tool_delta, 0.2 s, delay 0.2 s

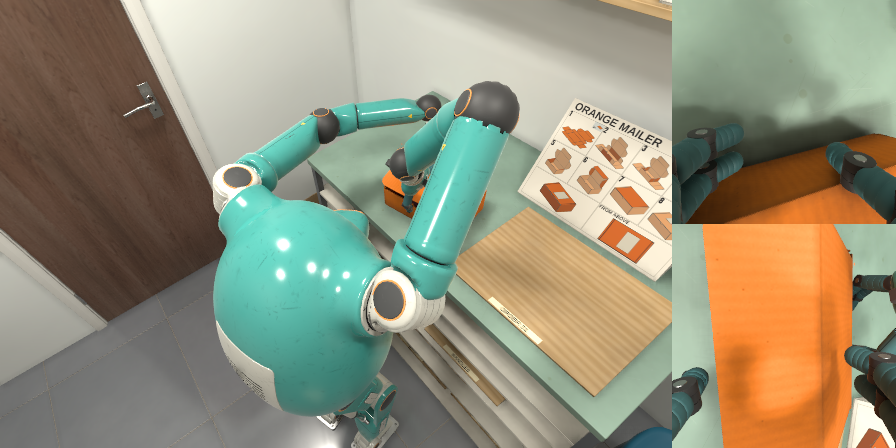R 134 831 821, 24 84 49, 57 -53 63, 105, tips 0 -65 145, 12 52 147, -12 61 146. L 245 918 972, 31 94 -11, 55 -28 -78, 61, tips 0 40 145, 12 -37 147, -12 -38 146. Base. Camera 979, -9 75 65, 99 12 0

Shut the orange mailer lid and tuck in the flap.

R495504504530496505511t500498500i500513499m500505500 L502500501499492498499t500499501i500500500m500501500 B500500500
